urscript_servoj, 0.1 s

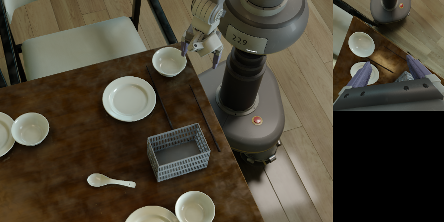R joints 14 20 1 130 -1 30 -13, 382 -84 185, 0 0 -100, 0 100 0, 94. Torso joints 144. Camera 1386 217 1563, -48 -19 -85, -43 90 4
servoj([0.2512, 0.3491, 0.0177, 2.2630, -0.0117, 0.5302, -0.2245])
rq_move(0)
set_torso([0.144])

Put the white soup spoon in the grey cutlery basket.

servoj([0.2500, 0.3551, 0.0161, 2.2640, -0.0109, 0.5228, -0.2255])
set_torso([0.120])
